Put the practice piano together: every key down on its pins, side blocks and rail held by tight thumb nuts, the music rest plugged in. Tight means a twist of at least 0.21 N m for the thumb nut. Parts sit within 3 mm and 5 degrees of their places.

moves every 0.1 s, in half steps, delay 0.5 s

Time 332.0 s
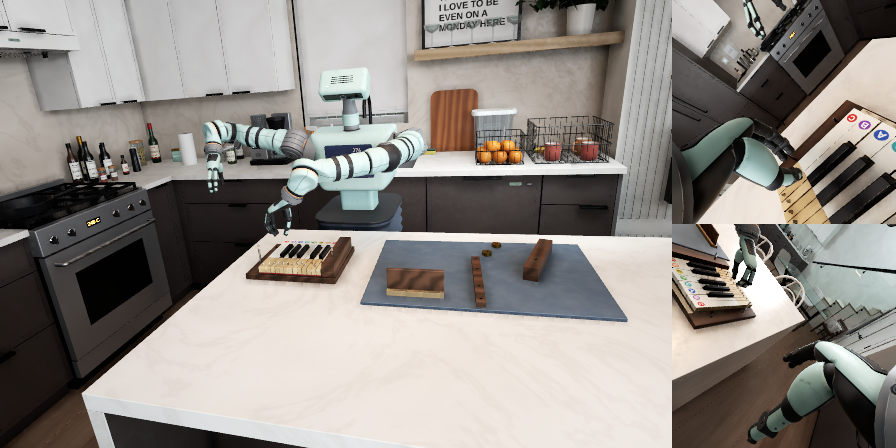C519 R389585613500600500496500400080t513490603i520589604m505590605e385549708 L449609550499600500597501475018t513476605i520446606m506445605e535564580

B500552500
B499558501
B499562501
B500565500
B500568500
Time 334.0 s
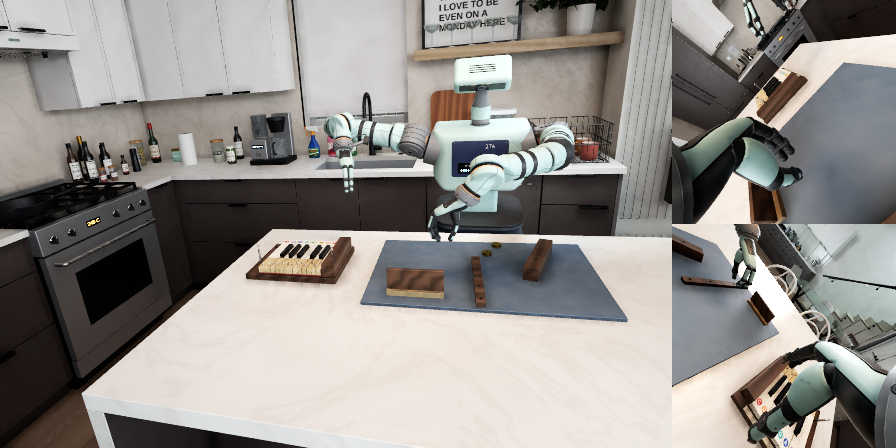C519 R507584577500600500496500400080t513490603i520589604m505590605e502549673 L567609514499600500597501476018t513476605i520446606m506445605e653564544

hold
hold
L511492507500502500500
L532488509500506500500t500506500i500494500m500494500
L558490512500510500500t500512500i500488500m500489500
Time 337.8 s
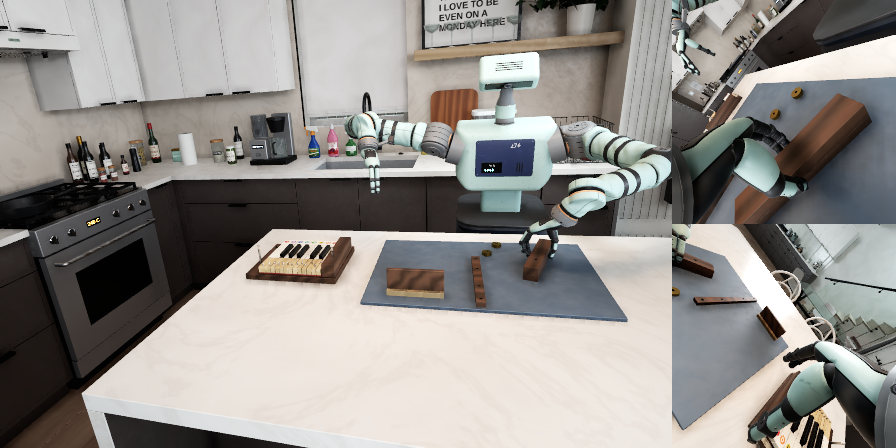C519 R521585573500600500496500400080t513490603i520589604m505590605e515549669 L627627519501600500583499444038t513486605i520435606m506436605e710575536

Lt501483496i499506498m500507498
Lt501484496
Lt501484496i499509498m499508498
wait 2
L502486501
L502474501
L503462503e499476498
L503452503e499470498
L501442502e498468499
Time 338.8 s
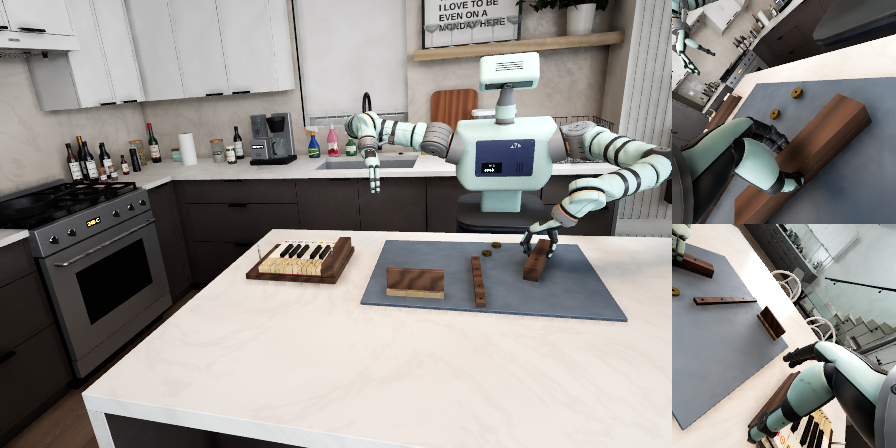C519 R521585572500600500496500400080t513490603i520589604m505590605e515549669 L627627519501600500583499444031t513482604i520438605m505438605e710575536

L502436501e498468499
L502438501e500470500
L502444501e498472501
L502452501
L502462501
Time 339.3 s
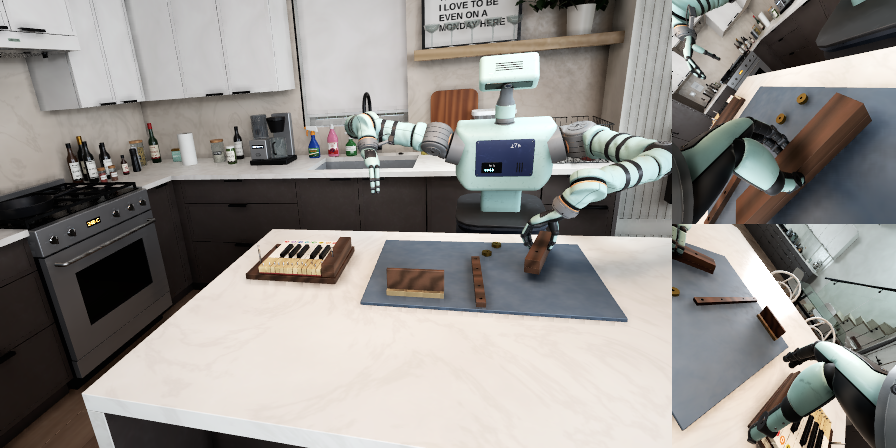C519 R521585572500600500496500400080t513490603i520589604m505590605e515549669 L627618519501600500583499444031t513482605i520438605m505438605e710568535

L502478501
hold
hold
hold
hold
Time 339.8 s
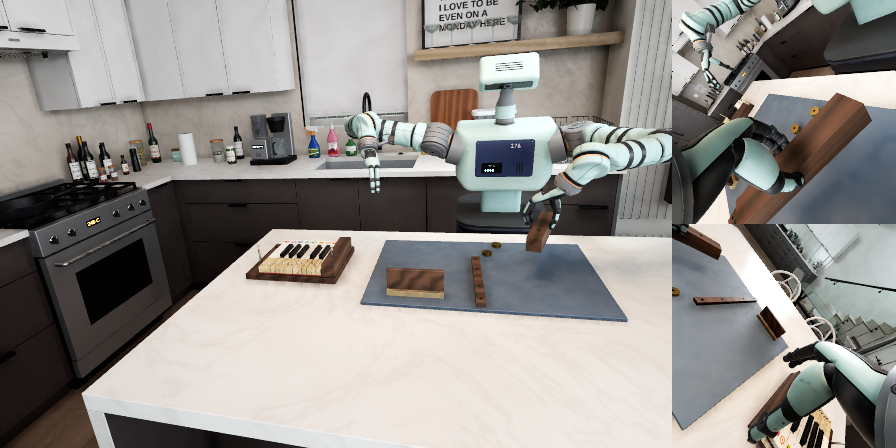C519 R521585572500600500496500400080t513490603i520589604m505590605e515549669 L627604519501600500583499444031t513482605i520438605m505438605e710561536

hold
B500497500
B500490500
L499496504 B500482500
B500475500
B499468500
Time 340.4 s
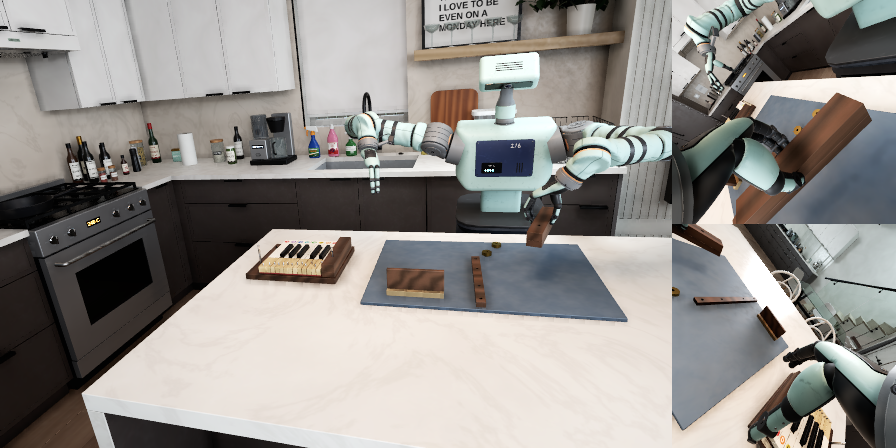C519 R521585572500600500496500400080t513490603i520589604m505590605e515549669 L627603519501600500583499444031t513482605i520438605m505438605e710561536

B499461500
B500455500
B500450500
B499445500
B499440500
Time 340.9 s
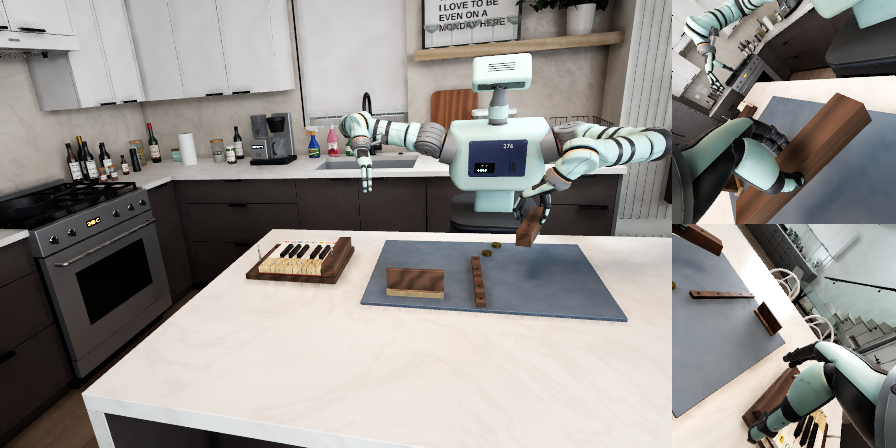C519 R512584575500600500496500400080t513490603i520589604m505590605e505549672 L617603522500600500583500444031t513482605i520438605m505438605e700561539

B500436500
B500433501
B499431501
B499430500
B499428500
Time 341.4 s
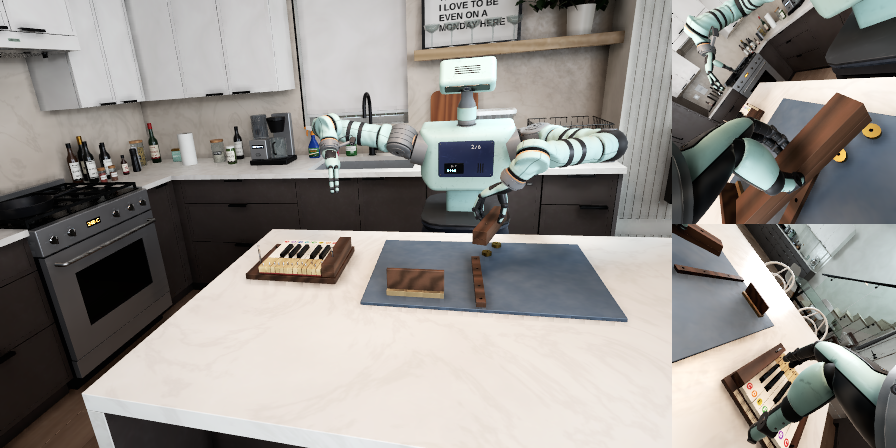C519 R485584584500600500496500400080t513490603i520589604m505590605e478549680 L590603531501600500583500444031t513482605i520438605m505438605e673561547

B499428500
B499430500
B499432500
B499434500
B500437500
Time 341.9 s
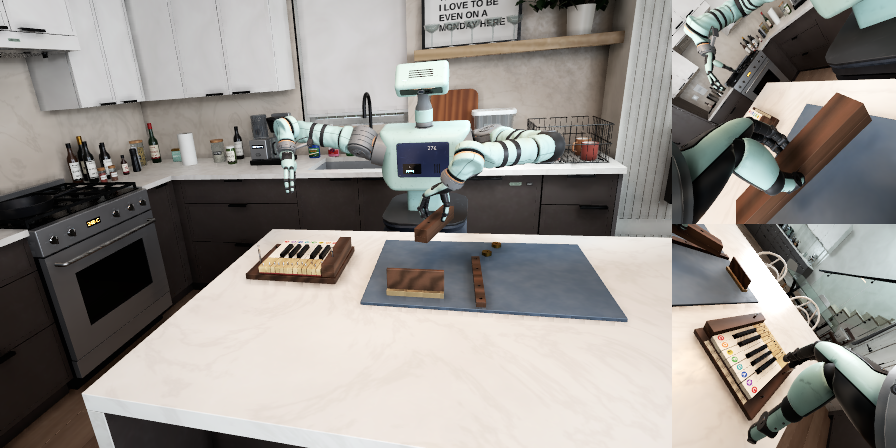C519 R448585595500600500496500400080t513490603i520589604m505590605e441549692 L554603543501600500583499444031t513482605i520438605m505438605e637561559

B500441500
B499445500
B499451500
B500456500
B500462500
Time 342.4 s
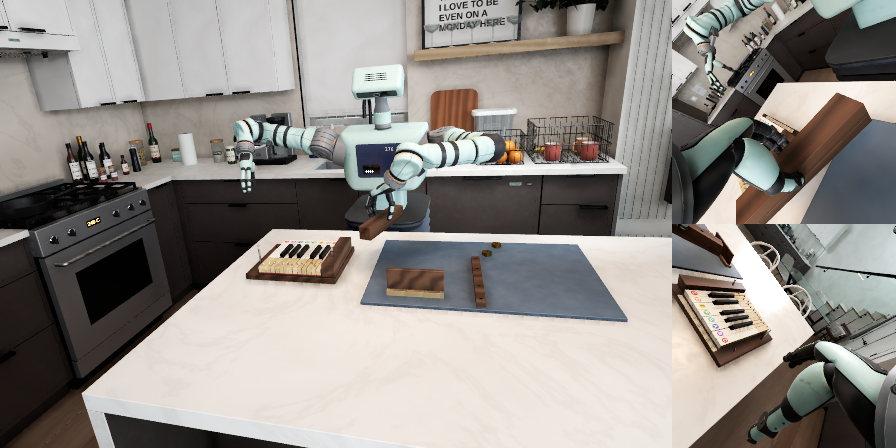C519 R412585607500600500496500400080t513490603i520589604m505590605e406549703 L518603554501600500583499444031t513482605i520438605m505438605e601561570

B500470500
B500477500
B500484500
B500491500
hold
